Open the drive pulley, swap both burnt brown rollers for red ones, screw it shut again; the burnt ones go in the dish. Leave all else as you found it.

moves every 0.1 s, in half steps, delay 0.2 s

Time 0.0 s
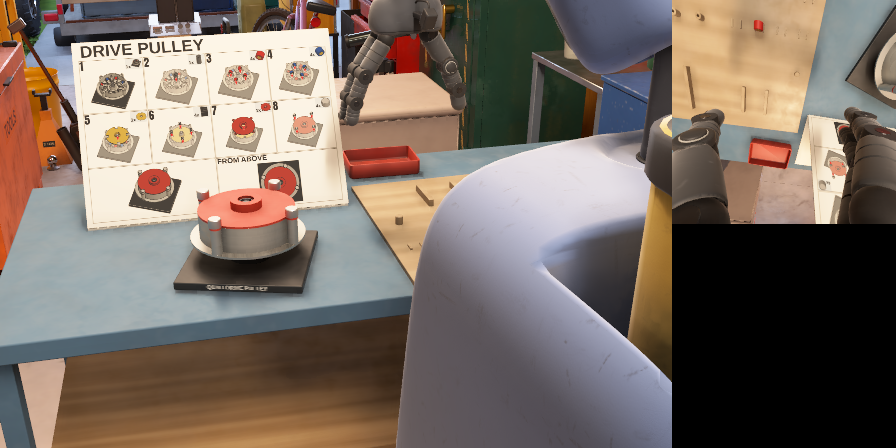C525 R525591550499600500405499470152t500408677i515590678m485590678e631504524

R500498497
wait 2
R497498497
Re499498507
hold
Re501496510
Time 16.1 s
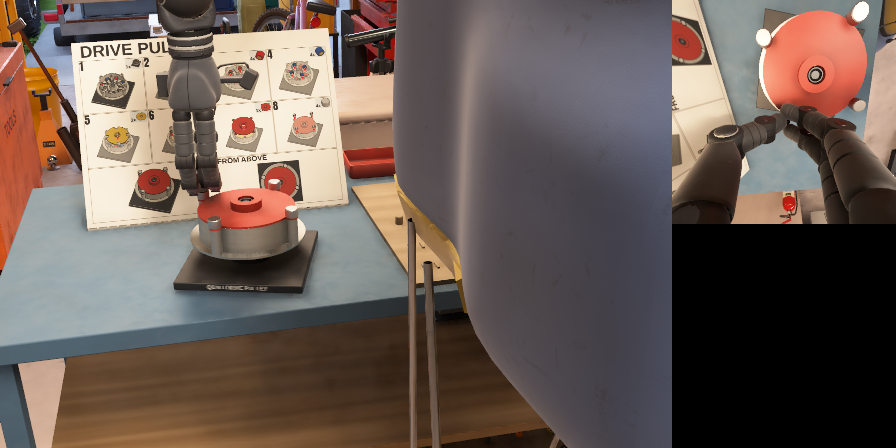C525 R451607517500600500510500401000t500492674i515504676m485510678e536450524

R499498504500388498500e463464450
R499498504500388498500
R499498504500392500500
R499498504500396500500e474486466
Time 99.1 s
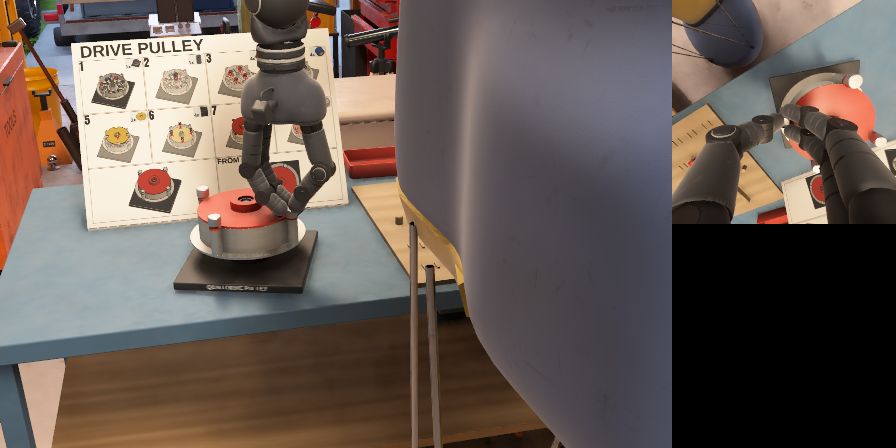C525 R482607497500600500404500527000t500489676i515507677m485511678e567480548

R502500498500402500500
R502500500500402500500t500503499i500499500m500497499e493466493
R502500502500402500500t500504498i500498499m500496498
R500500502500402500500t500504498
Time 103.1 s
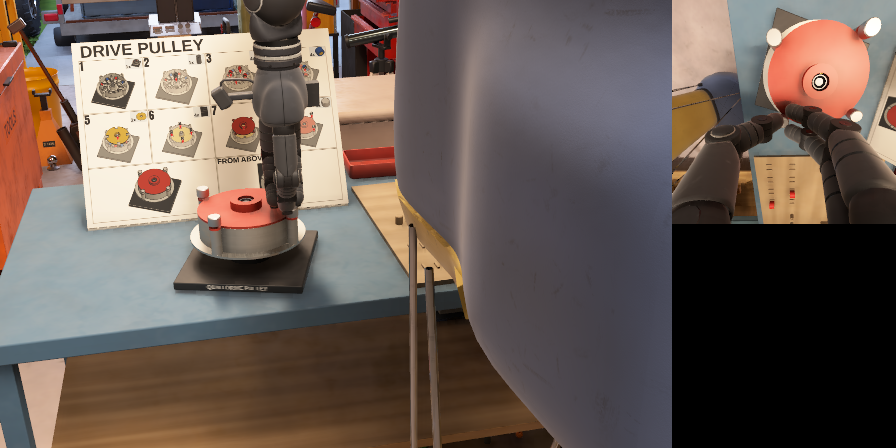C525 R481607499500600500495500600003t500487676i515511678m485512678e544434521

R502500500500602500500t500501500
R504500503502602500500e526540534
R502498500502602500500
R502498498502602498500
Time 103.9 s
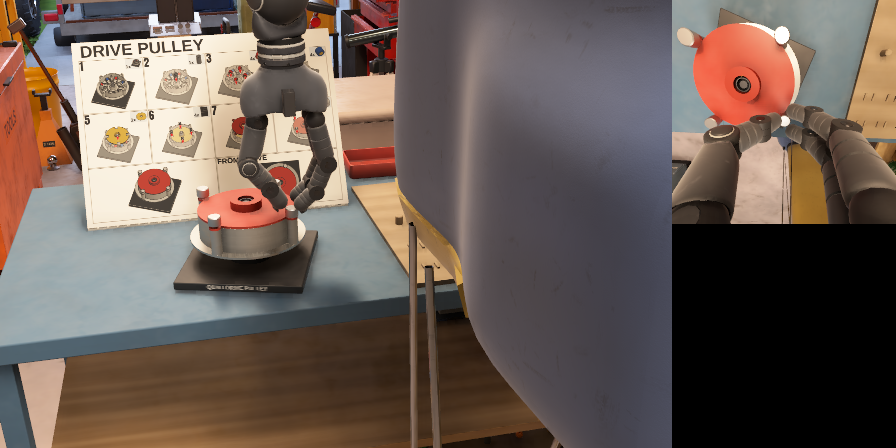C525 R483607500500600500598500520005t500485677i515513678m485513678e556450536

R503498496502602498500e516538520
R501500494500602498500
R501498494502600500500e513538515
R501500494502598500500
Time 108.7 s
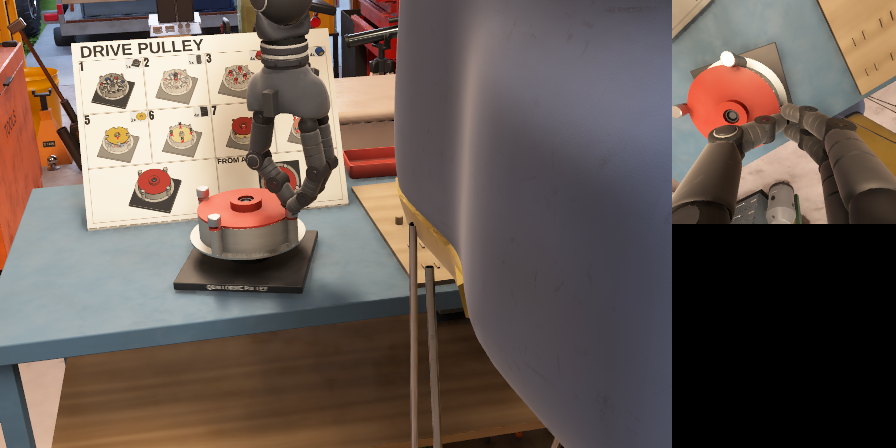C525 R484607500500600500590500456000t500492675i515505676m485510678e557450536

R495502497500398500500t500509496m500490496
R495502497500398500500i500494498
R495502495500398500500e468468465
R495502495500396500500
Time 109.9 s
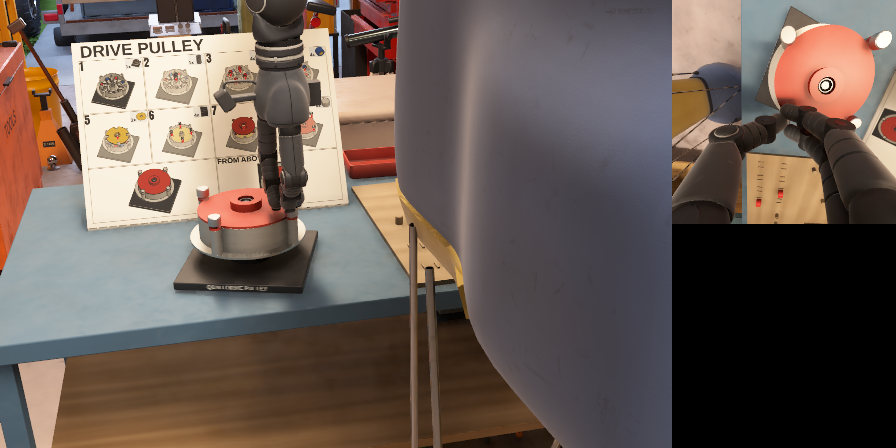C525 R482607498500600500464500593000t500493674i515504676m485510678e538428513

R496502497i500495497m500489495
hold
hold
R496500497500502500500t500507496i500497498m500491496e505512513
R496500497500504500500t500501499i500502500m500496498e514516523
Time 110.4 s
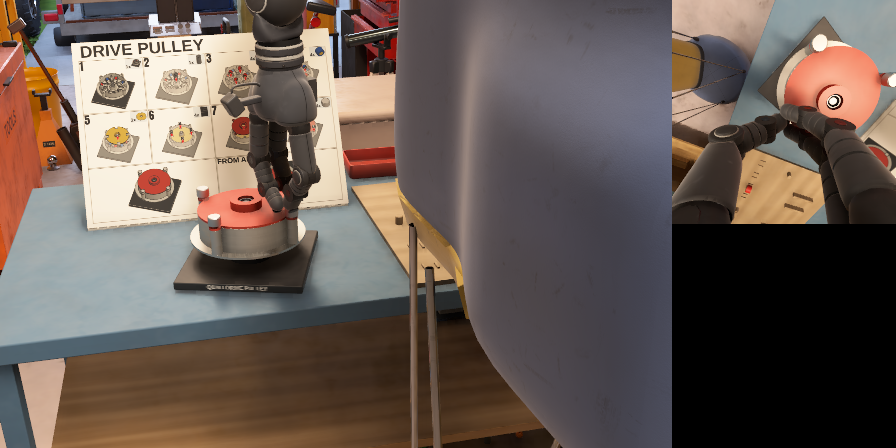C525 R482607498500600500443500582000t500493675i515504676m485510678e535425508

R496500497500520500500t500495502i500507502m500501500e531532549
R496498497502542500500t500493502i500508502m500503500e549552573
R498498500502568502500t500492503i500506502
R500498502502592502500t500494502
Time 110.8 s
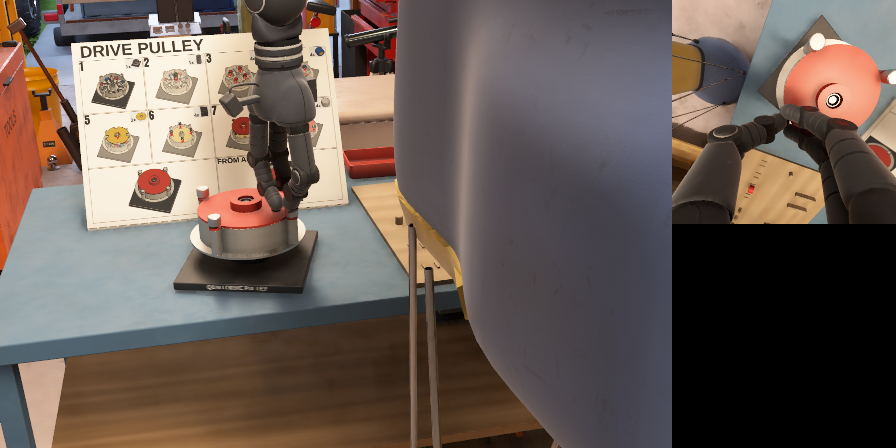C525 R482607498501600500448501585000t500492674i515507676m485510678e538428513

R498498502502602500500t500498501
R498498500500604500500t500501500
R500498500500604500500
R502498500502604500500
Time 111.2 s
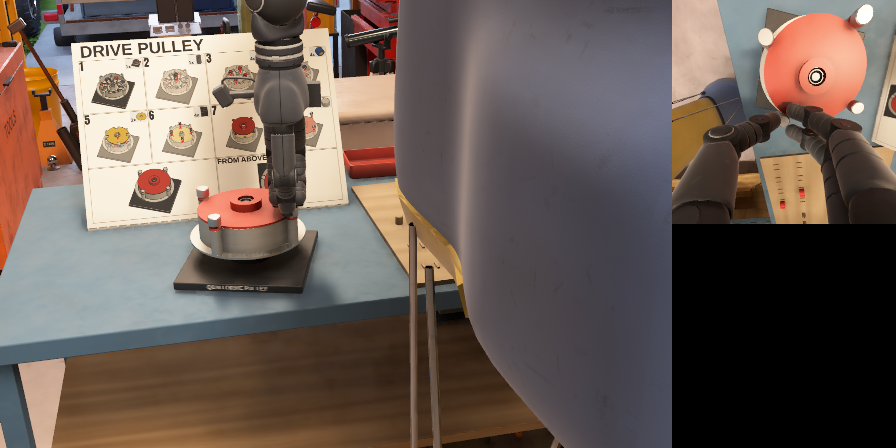C525 R482607499500600500496500600006t500484677i515512678m485513678e547437525

R502500500502604498500e524540531
R504500501502604500500
R502498500502602500500e523538527
R504498499500600500500
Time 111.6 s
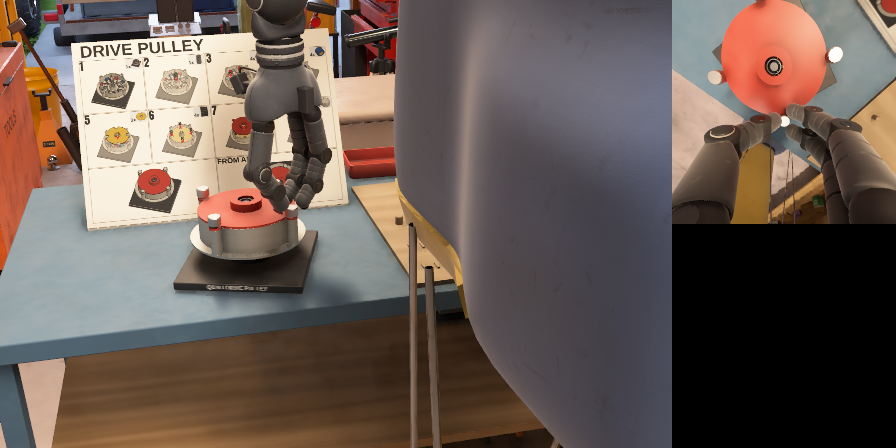C525 R482607499500600500574500568005t500486677i515512678m485513678e553446533

R505498497500600500500
R503500495500600500500e520542522
R503500496502600498500
R501498494502600498500e515534517
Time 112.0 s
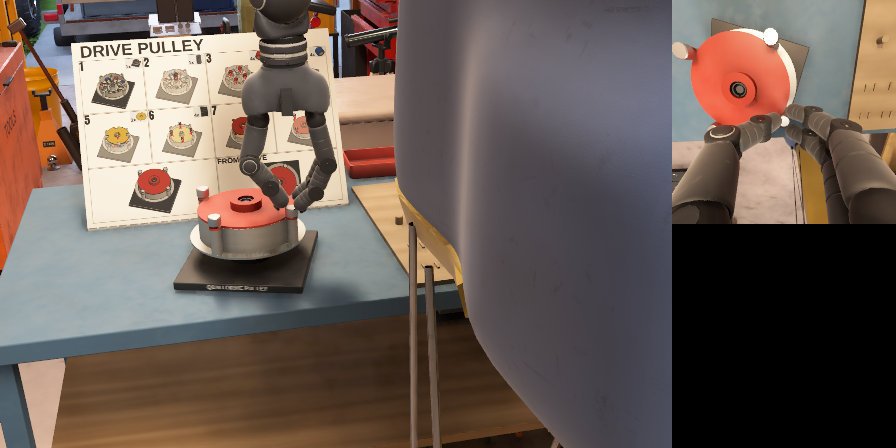C525 R483607500500600500600500509005t500486677i515512678m485513678e559454539

R503498495502600498500
R503498495502600500500
R501500494500600500500e515538515
R500500492500600500500
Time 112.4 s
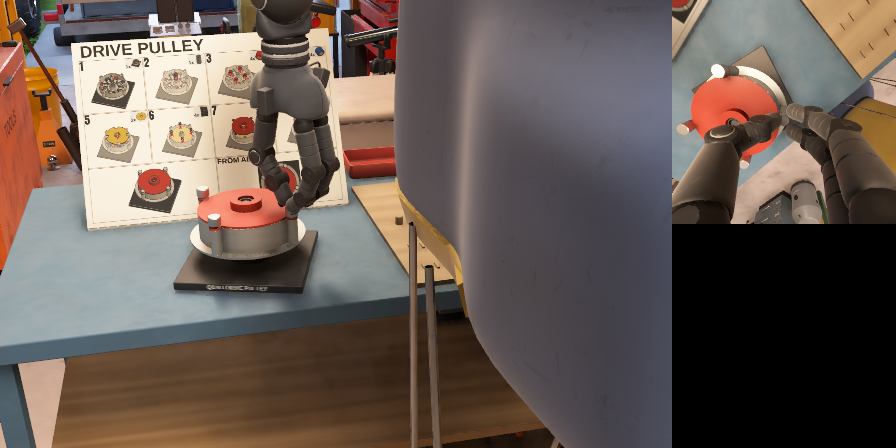C525 R484606499500600500573500432005t500486677i515512678m485513678e563461542

R499498494502600498500
R498500491502596500500e510536510
R497498493500590500500e504512503
R499498494500588500500
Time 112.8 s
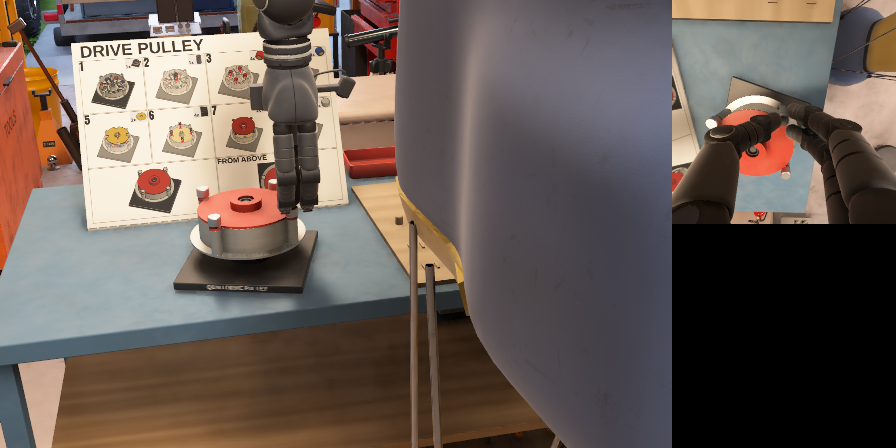C525 R484607499500600500508500400005t500486677i515512678m485513678e566469546

R497498493500592498500e501526504
R497500493500596500500
R493498494502598500500e507532507
R495500495502600500500e503532505
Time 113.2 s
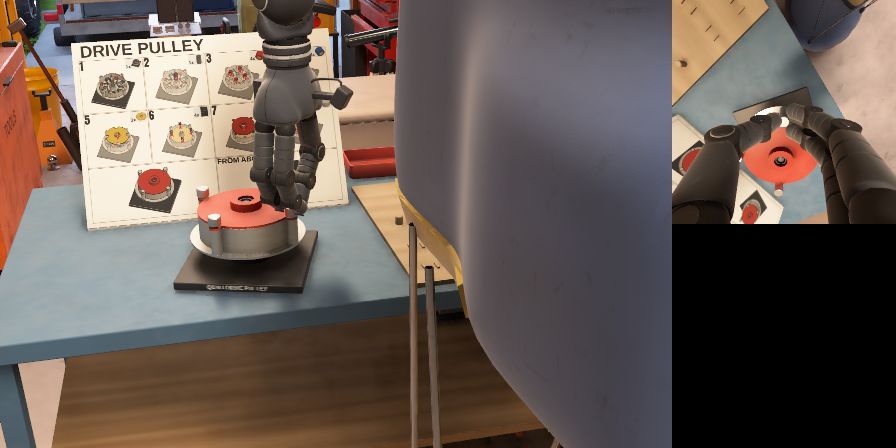C525 R484606498500600500452500412005t500486677i515512678m485513678e567473547

R495498495502600498500
R495498495500600500500
R495500497500600500500e509536506
R494500501502600500500
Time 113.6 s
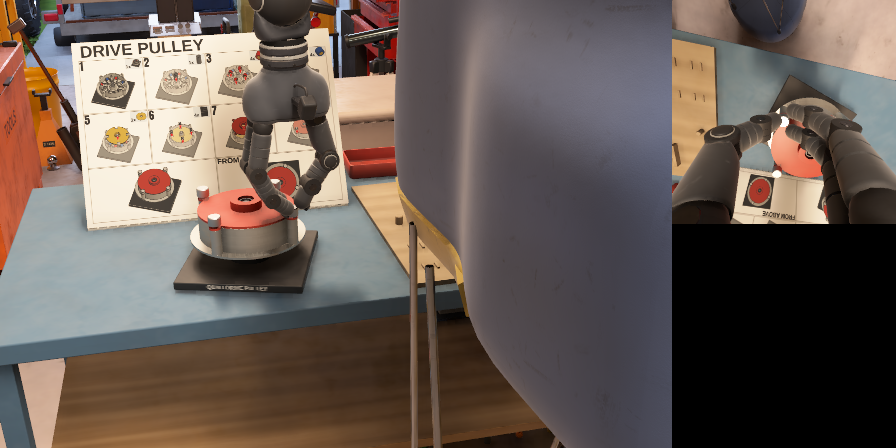C525 R483606498500600500403500475005t500486677i515512678m485513678e568480548

R494502499502600500500
R494500499502582500500e504526503
R496500497500544500500
hold
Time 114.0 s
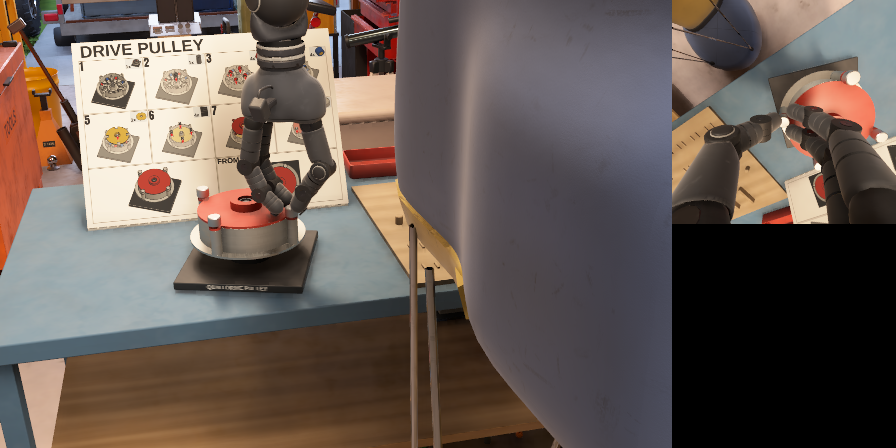C525 R482607498500600500412500547005t500486677i515512678m485513678e570487549

hold
Rt500500499
Rt500501499i500495500m500496500
R498500498500496498500t500501500e493484496
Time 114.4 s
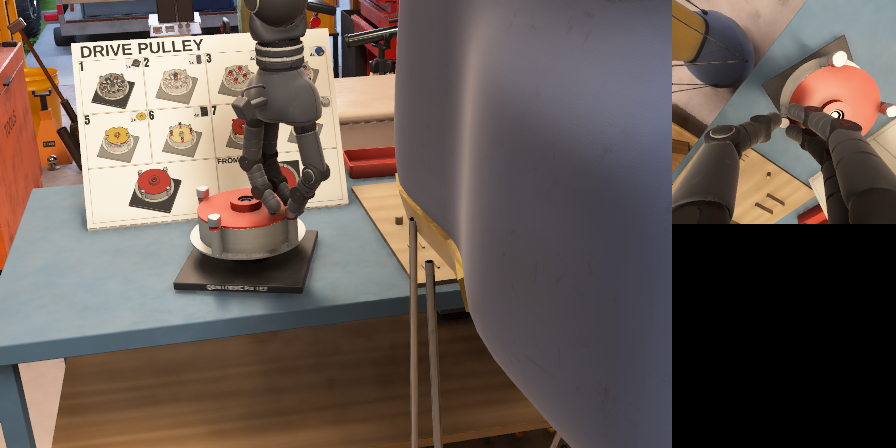C525 R482607498500600500423500563005t500485677i515512678m485513678e570488549

R498500498500488498500t500500501i500495500m500499500e487464493
R501498496500476500500t500504499i500499499m500498499e493458494
R503498496500454500500t500505498i500499499
R503500496500426500500t500506498i500498499m500496499e498474498
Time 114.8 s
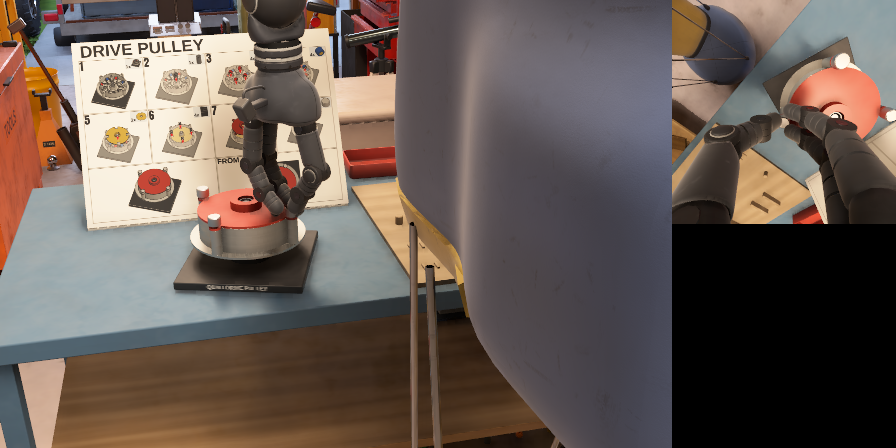C525 R482607498500600500419500559001t500486677i515508678m485511678e568485548

R503500496498408500500
R503500496498400500500e497466495
R503500496498398500500t500503498i500498499m500495498
R502500498500402500500t500504498
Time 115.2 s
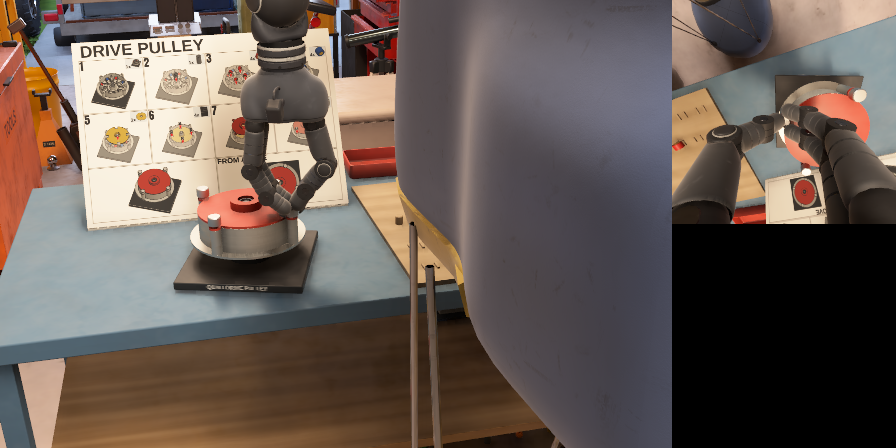C525 R483607498500600500400500507000t500490676i515506677m485511678e567477547

R502500498500408500500m500495498
R502500500498412500500t500504499i500498499m500495498e504494501
R502502500498410500500t500505499i500497499m500494498
R502502500500406500500t500505498e497478495
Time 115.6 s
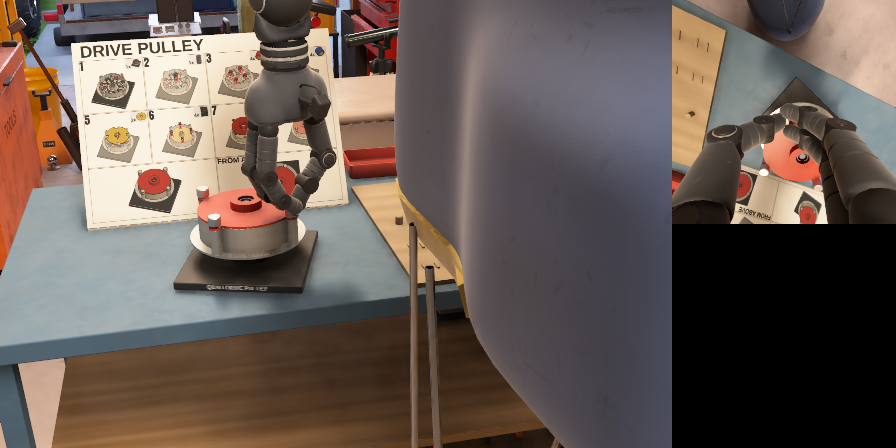C525 R484607498500600501420500440000t500491674i515505677m485510678e565471545

R502502500500402500500t500506497i500496498m500493497
R500502500498402500500m500492497e488468487
R500502502498402500500t500507497i500496498
R498502502500402500500t500508497i500495498m500491496
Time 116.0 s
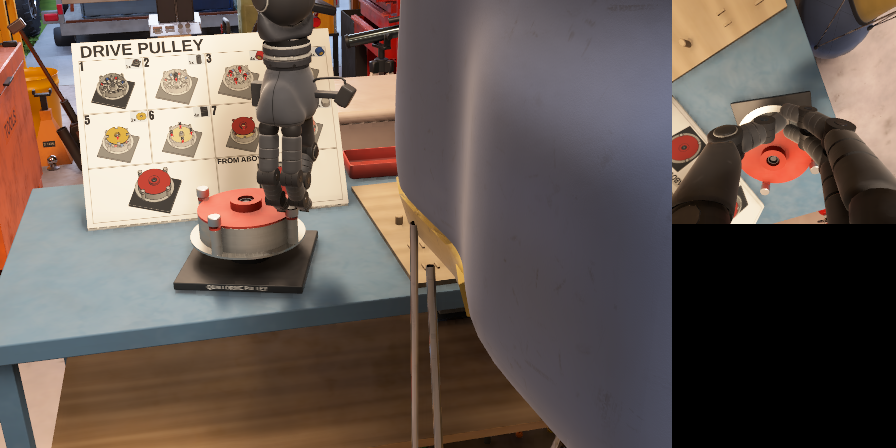C525 R484607498500600500477500403000t500491675i515504676m485510678e564466544

R498502502500400500500t500509496e485470485
R496502501500398500500i500495498m500490496
R496502499498398500500t500510496i500494498e480464480
R494502499498400500500
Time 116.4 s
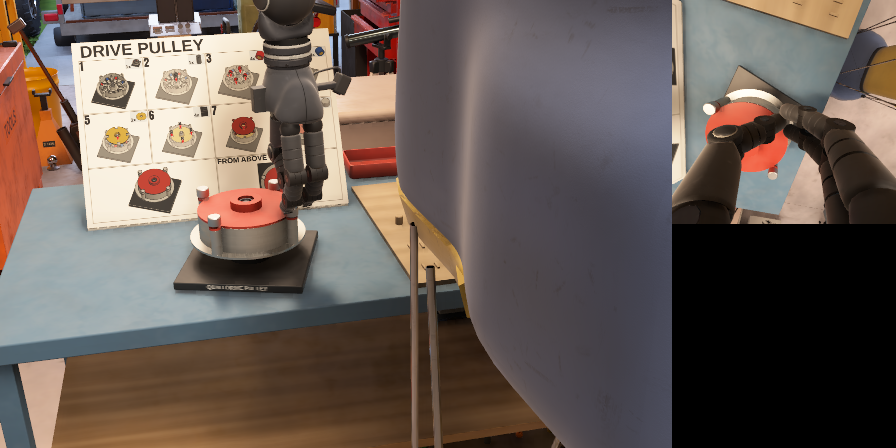C525 R484607499500600500540500408000t500492674i515504676m485510678e561458541

R494502499500400500500
R495502497500398500500m500489495
R495502497500398500500e473468474
R495502495500398500500
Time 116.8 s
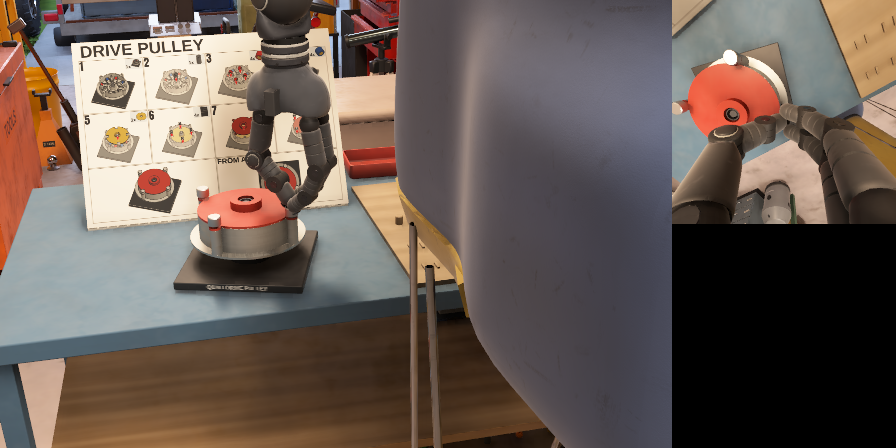C525 R483607500500600500595500468000t500492675i515504676m485510678e557450537

R495502495500398500500
R495502495500398500500e470470467
R495502493500398500500
R495502493500398498500
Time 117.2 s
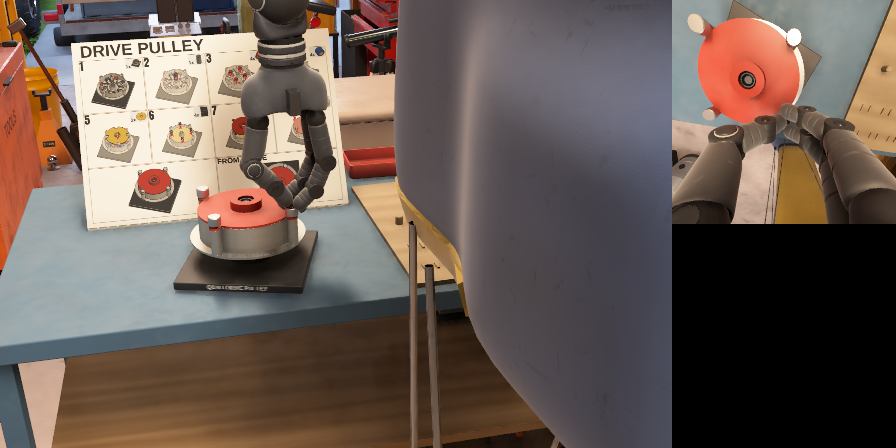C525 R482607500500600500591500541000t500492675i515504676m485511678e552442531

R497502493498396498500
R497502493498394500500e469472463
R500502492500394500500
R500502492500394500500
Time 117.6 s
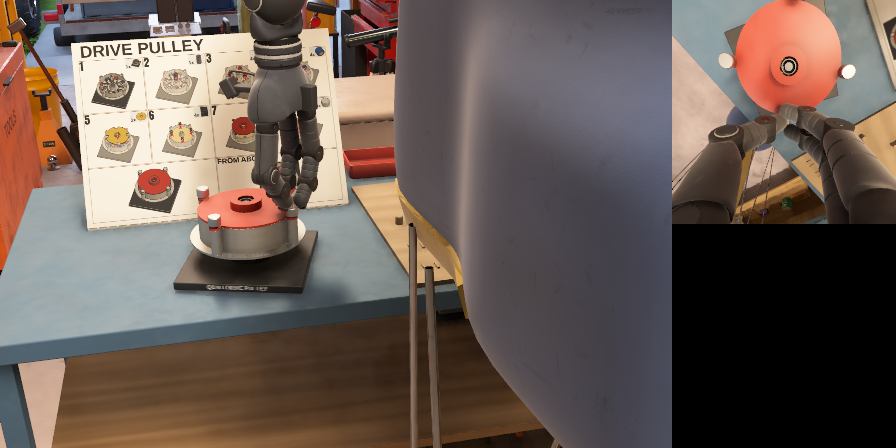C525 R482607499500600500537500593000t500492675i515504676m485511678e545435523

R499502494498394500500e467476461
R501502494498398500500
R501502496500434500500
R499502496500474500500
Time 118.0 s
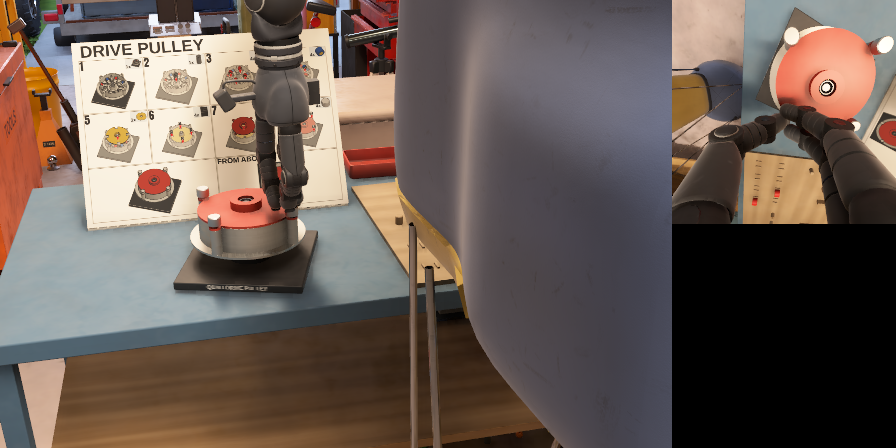C525 R482607498500600500461500592000t500492675i515504676m485511678e539428514

R498502498
hold
Ri500495497
R498500498502502500500t500506497i500498498m500492496e506510511
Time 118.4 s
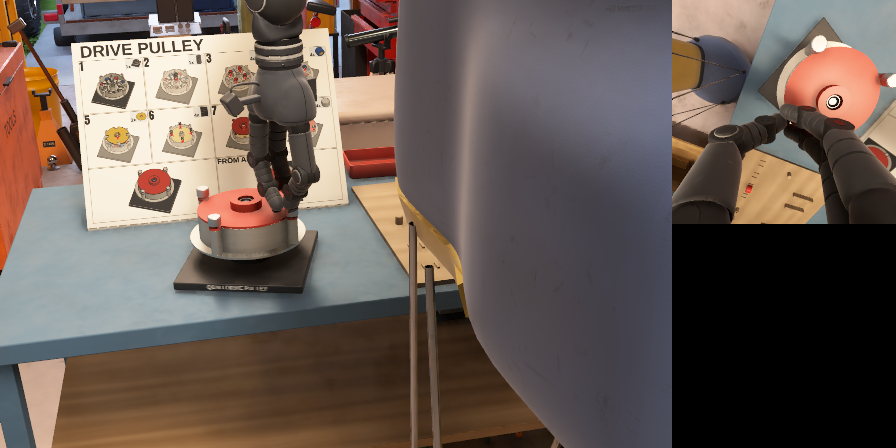C525 R482607498500600500443500582000t500492675i515504676m485511678e536426510

R498500498502506500500t500499500i500504500m500497498e516518524
R498498498500526500500t500494502i500508502m500501500e534536552
R498498500500548500500t500493502i500508502m500502500e550556573
R500500500500574500500t500494502
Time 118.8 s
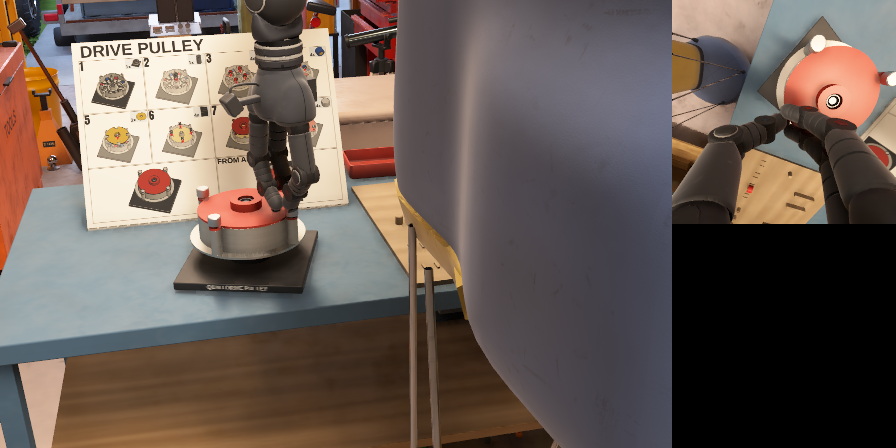C525 R482607498500600500446500584000t500492675i515506676m485511678e537427512

R500498502502594500500t500498501
R498496500502604500500
R500498500502606500500
R500500500502604500500
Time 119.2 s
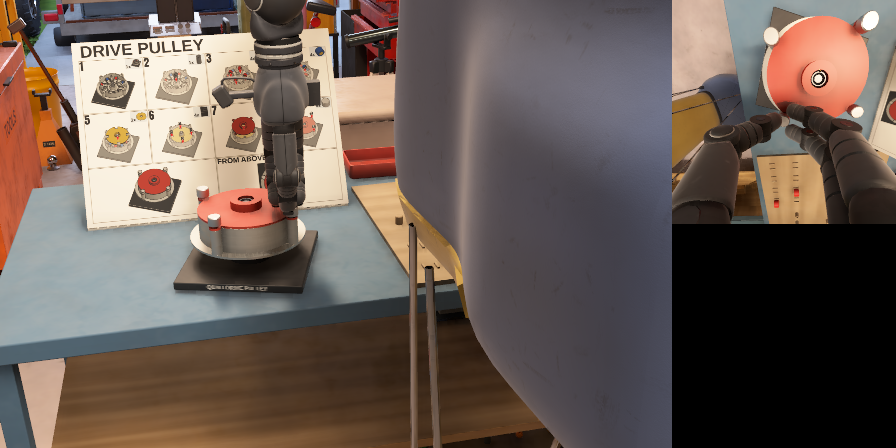C525 R482606499500600500500500600004t500486677i515513678m485512678e546436524

R502500502502604500500e526540534
R504500503500604500500
R504498501500602500500
R504498499502600500500e523538525
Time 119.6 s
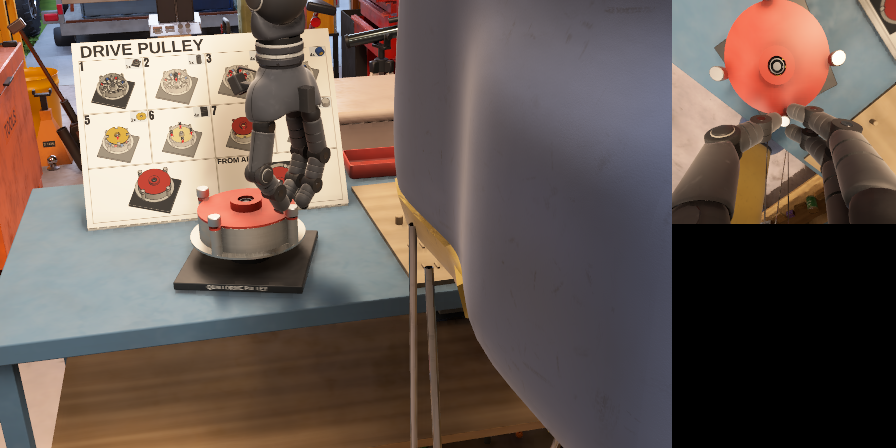C525 R482606500500600500570500571004t500486677i515513678m485513678e553445532

R503498496502600498500
R501500494500600498500
R503500496502600500500e522538523
R503498496502600500500
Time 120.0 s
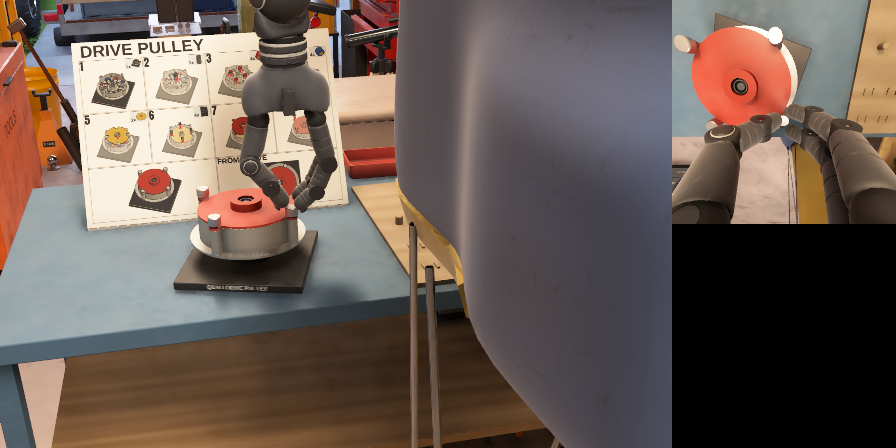C525 R483606500500600500600500505004t500486677i515513678m485513678e558453538

R503498496502600498500
R503500495500600500500e515538515
R501500494502600500500
R502498492502600500500
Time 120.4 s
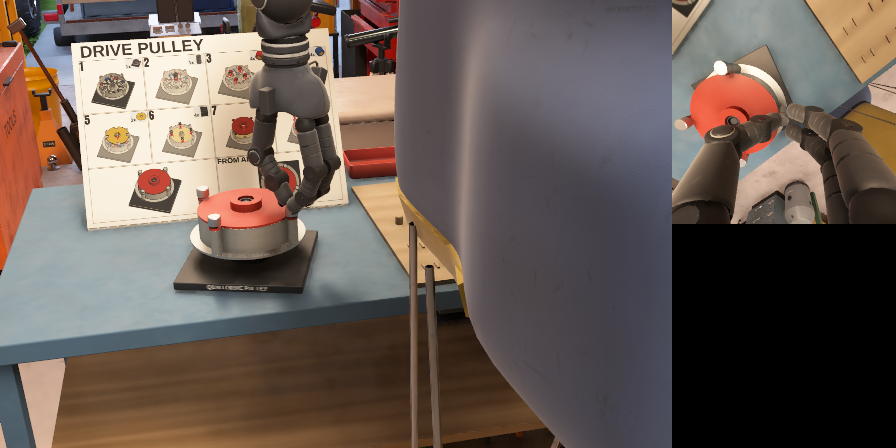C525 R484606500500600500577500436004t500486677i515513678m485513678e563461542

R500498492500600498500
R500498492500600500500e510536510
R497500493502594500500e500512502
R497500493502588500500e500512502
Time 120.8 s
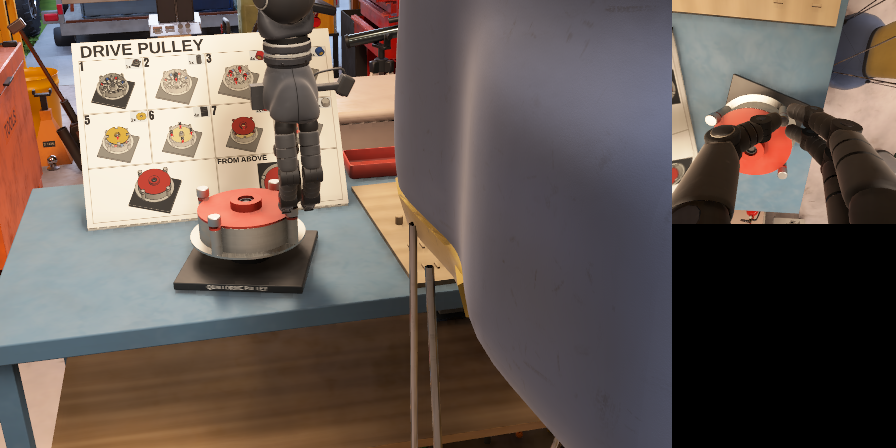C525 R484606499500600500514500401005t500486677i515513678m485513678e566469546

R497498493500588500500
R497498493500594500500e509532508
R497498495500598500500
R495498493500600500500
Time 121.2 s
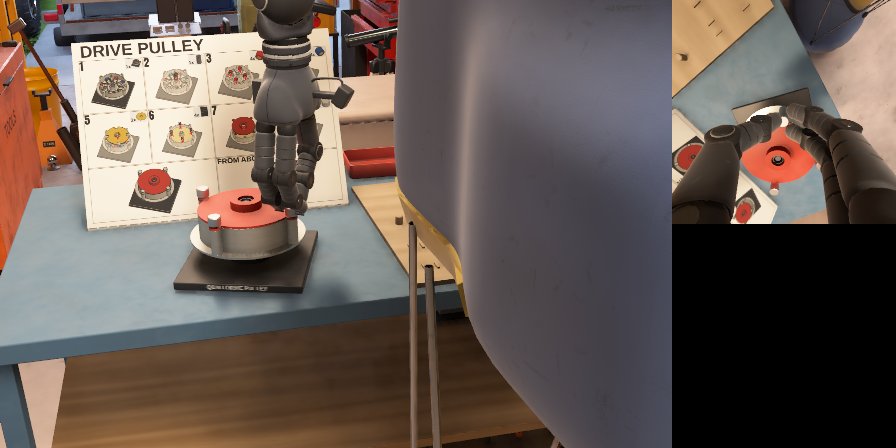C525 R484606498500600500457500410005t500486677i515513678m485513678e567473547

R495498495500600498500e503534505
R495500495502600498500
R495500497502600500500
R494500499502600500500e507534506
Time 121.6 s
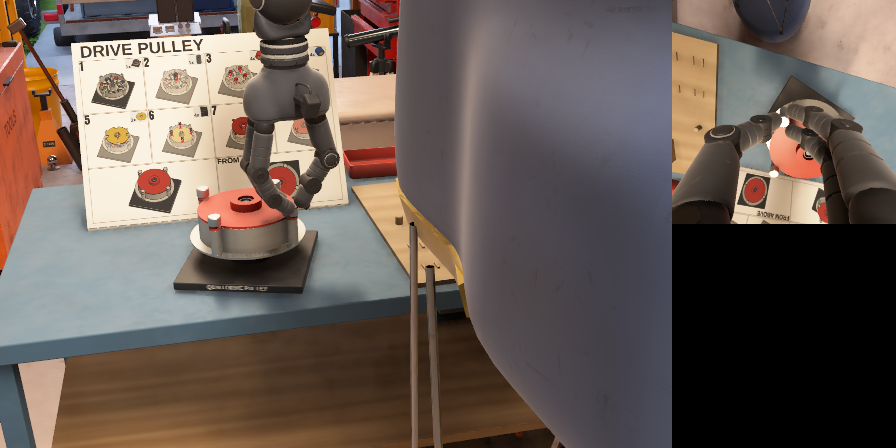C525 R483606498500600500405500470004t500486677i515513678m485513678e568480548

R494500499500600500500
R492500498502600500500e504530503
R496502497502574500500e505524503
R496498497500534500500
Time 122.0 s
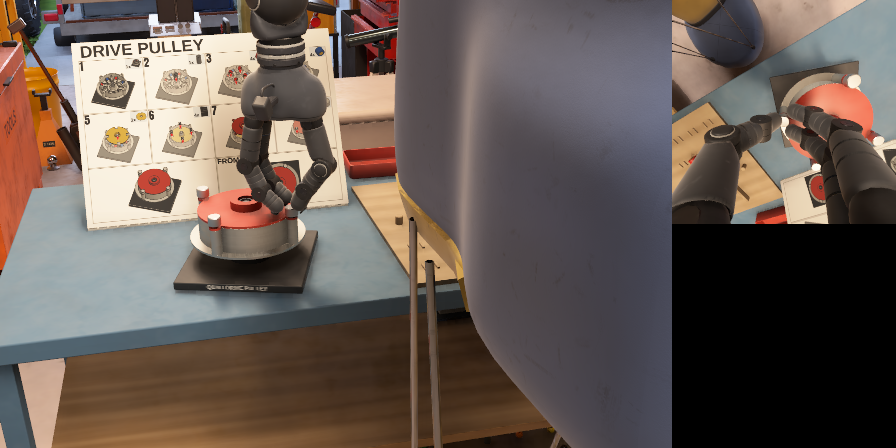C525 R482606498500600500410500543004t500486677i515513678m485513678e569486549

R498498498500508500500
hold
Rt500501499i500499500
Ri500495500m500495500e500490500
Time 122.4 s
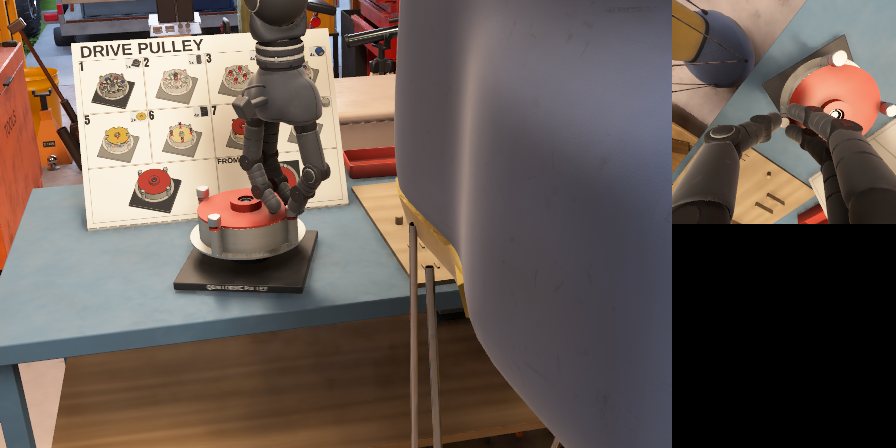C525 R482607498500600500423500564005t500486677i515513678m485513678e570489549

R498500498500496500500t500501500e495478497
R498498498500486500500t500500501i500495500m500501500e491466494
R501500496500474500500t500504499i500499499m500498499e493466494
R501500496500450500500t500505497i500499498m500497498
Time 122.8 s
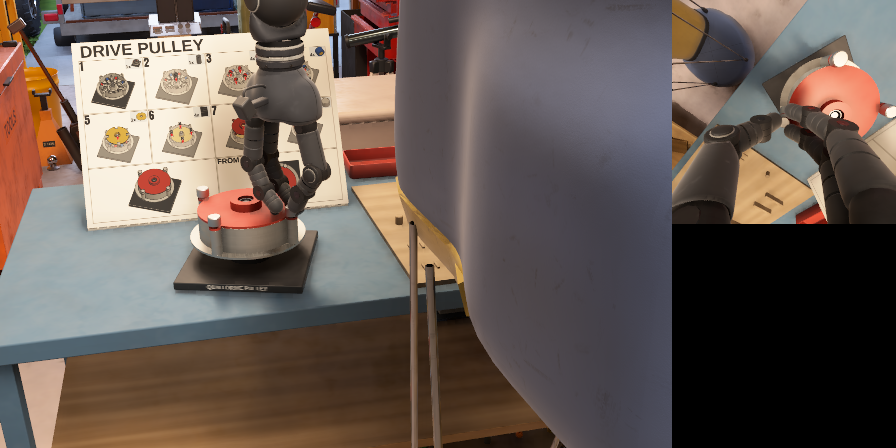C525 R482607498500600500421500561002t500486677i515509678m485511679e569487549

R503500496500420500500t500506498i500498499m500495499e493476494
R503498496498404500500
R503498496498398500500m500495499e497468495
R503500496498398500500t500503499m500495498
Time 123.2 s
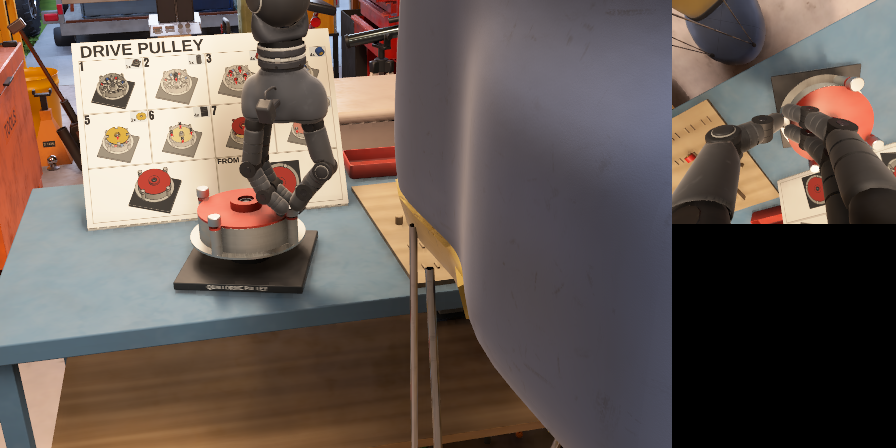C525 R483607498500600501402500521000t500489675i515507677m485511678e567480548

R503502496500404500500t500504498i500498499e491470492
R503502496500410500500
R502500498500412500500t500505498i500497499m500494498e500492498
R502502498498408500500
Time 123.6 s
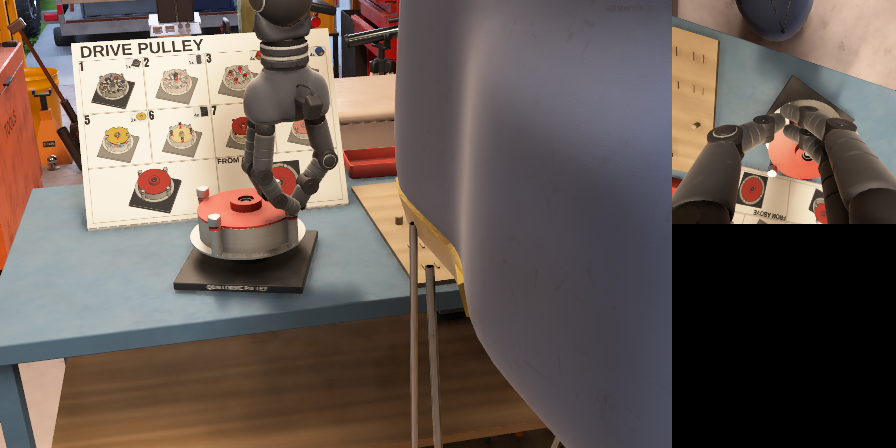C525 R484607498500600500413500451000t500491675i515506677m485510678e566472546

R502502500498404500500t500506498i500497499m500493497
R502502500498402498500i500497498e491472492
R500502500500402498500t500507497i500496498m500492496
R500502500500404500500t500508497i500496498m500491496e488468487
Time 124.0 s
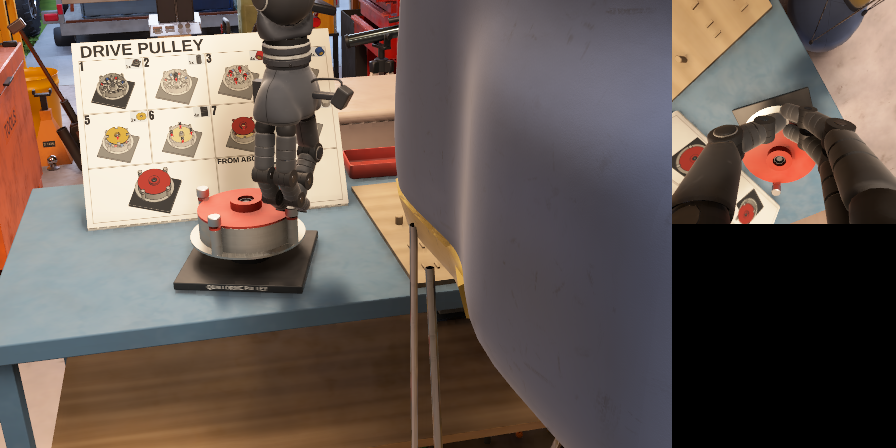C525 R484607498500600500463500407000t500492675i515505676m485510678e565468545

R500502500498402500500t500508496i500495498
R498502500498400500500t500509496m500490496
R498502500498398500500t500510495i500494497m500489495e485468485
R496502499500398500500
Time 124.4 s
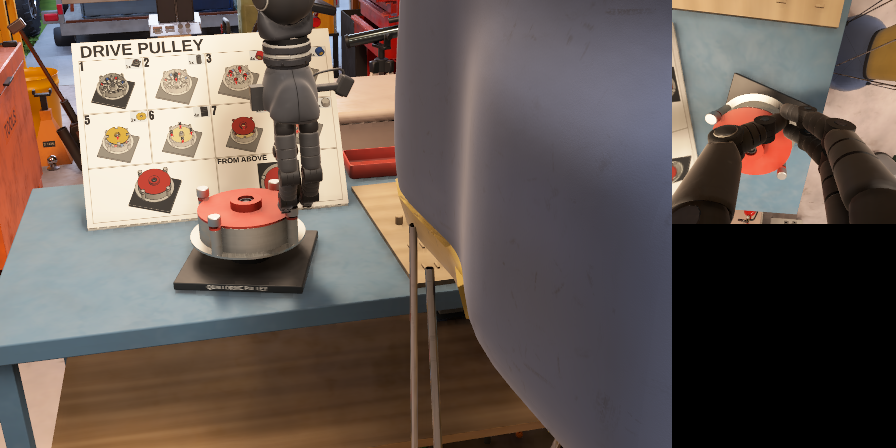C525 R484607499500600500525500403000t500492675i515504676m485510678e562461542

R496502499500398500500
R496502499498398500500e476468477
R494502499498398498500
R495502497500398500500
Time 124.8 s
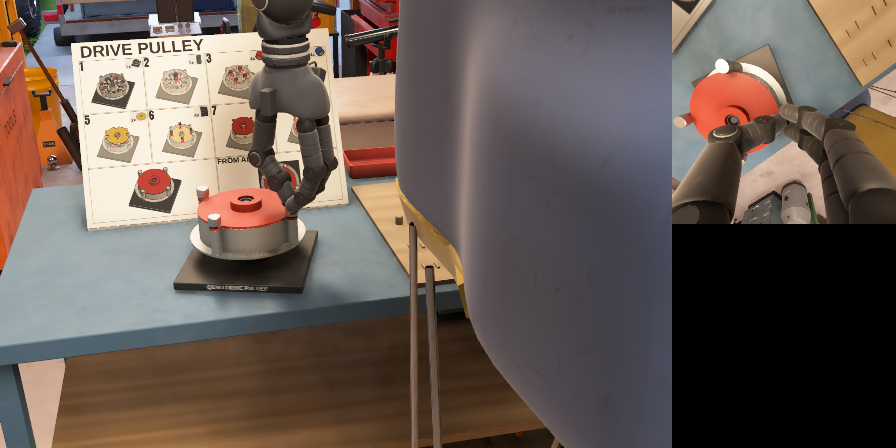C525 R484607500500600500589500454000t500492674i515504676m485510678e559453538

R495502495500398500500
R495502495500398500500e473468472
R495502495500398500500
R495502493500398500500e470468467
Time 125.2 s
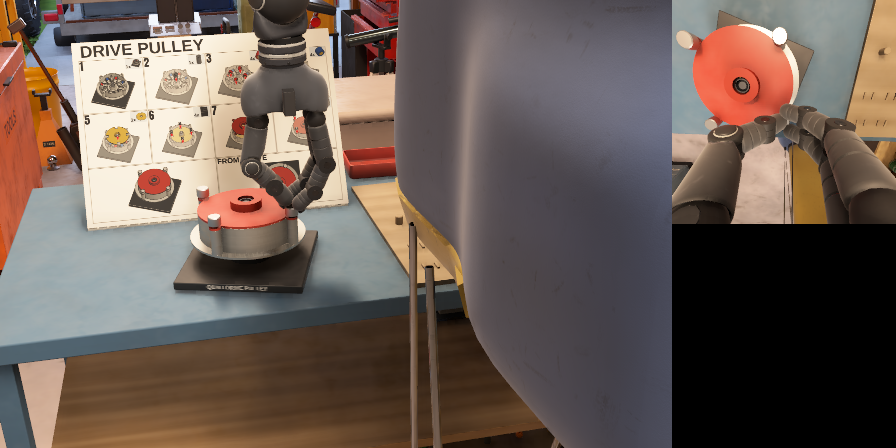C525 R483607500500600500596500527000t500492674i515504676m485510678e554445533

R495502493500398500500
R497502493498396500500
R497502493498394500500e469470463
R497500493500394500500
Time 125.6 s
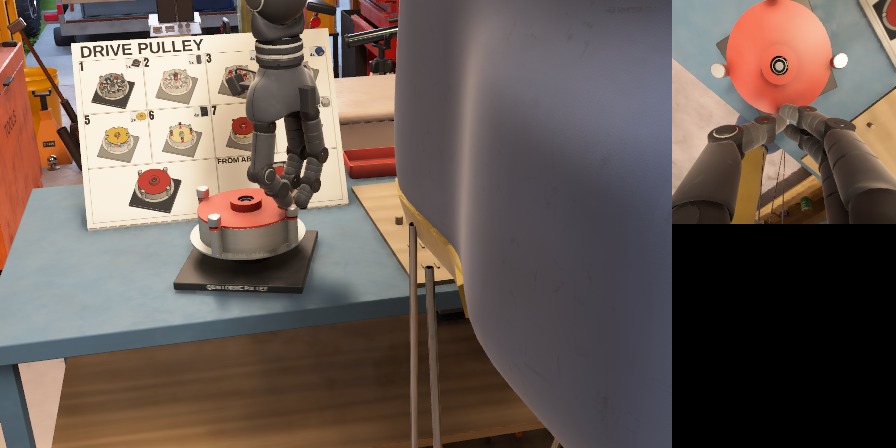C525 R482607499500600500551500586000t500492674i515504676m485510678e547437525

R498500491500394500500
R500500492500394500500
R499500494498404500500e471478462
R499500496498442500500
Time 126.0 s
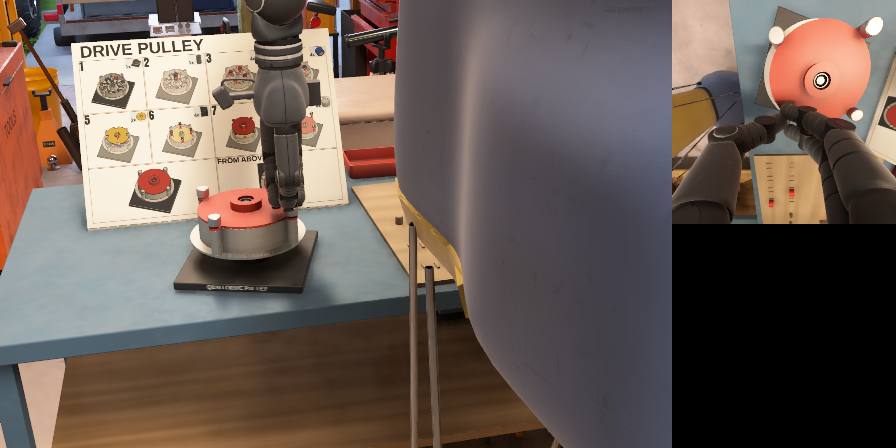C525 R482607498500600500476500597000t500492674i515504676m485510678e541430517

R499500496500480500500
hold
R498500498500500500500
hold
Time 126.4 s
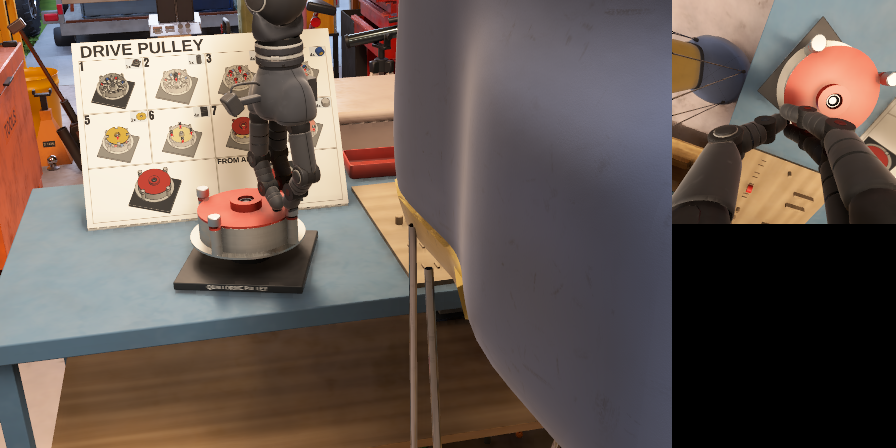C525 R482607498500600500443500582000t500492674i515504676m485510678e537426511

hold
R499500496500504500500t500509496i500495498e507512516
R498498498500508500500t500505498i500499499m500492497e518522530
R496498497500526500500t500498501i500505502m500498499e538540557
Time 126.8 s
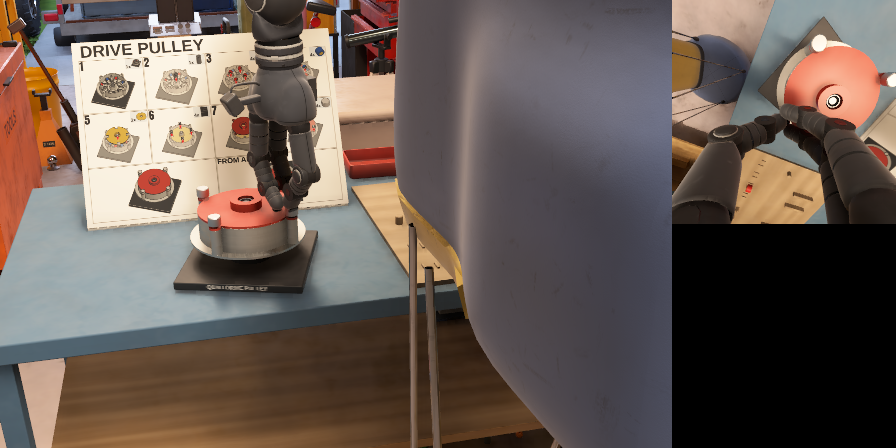C525 R482607498500600500443500582000t500492674i515504676m485510678e537426511

R498498498500550502500t500494502i500509502m500502500e552558574
R498498500500578502500t500493502m500503500e550558567
R500498502502596500500t500494502i500505501
R498498502502604500500
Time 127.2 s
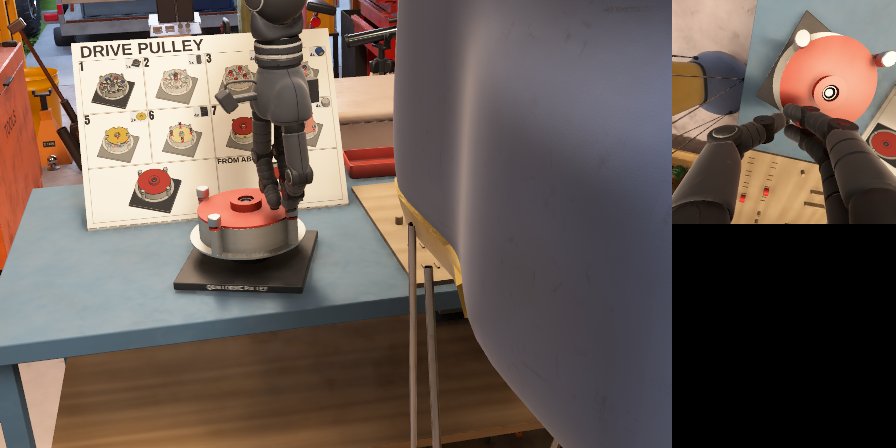C525 R482606498500600500466500594000t500489676i515510677m485511678e544433521

R498498500502606500500t500499500
R502498500500606500500
R502498500500604500500t500501500e526542532
R502500500502604500500
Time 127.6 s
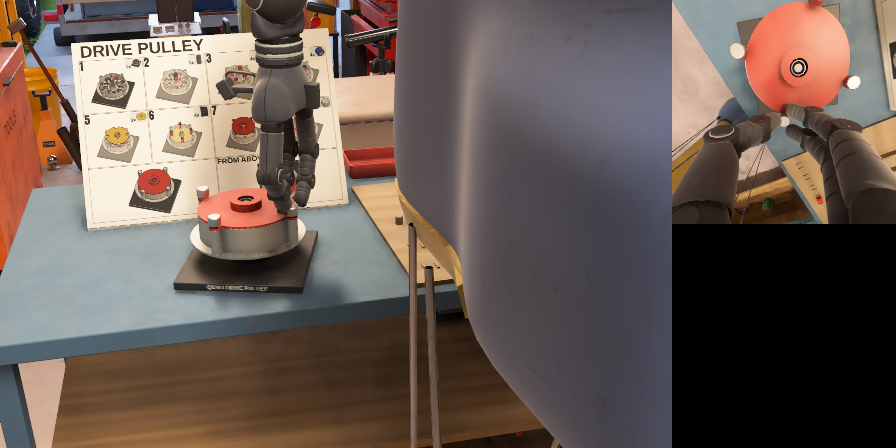C525 R482606499500600500540500592005t500485677i515513678m485513678e551442530

R502500500502602498500
R502498498500600498500e522538525
R502498498502600500500
R505498497502600500500
